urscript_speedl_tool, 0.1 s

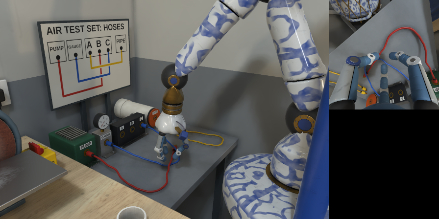R 15 424 716, -5 100 4, -99 -6 15, 28, tips 0 -22 147, 19 11 147, -19 11 146. Base. Camera 506, 0 36 93, 100 -1 0

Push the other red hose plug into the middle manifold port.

speedl(in_tool([-0.002, 0.014, 0.149, 0.13, -0.03, -0.16]), a=5)
rq_move(206)
set_thumb([0.000, 0.000, 0.000])
set_index([0.000, 0.000, 0.000])
set_middle([0.000, 0.000, 0.000])
set_base([0.000, 0.000, 0.00])
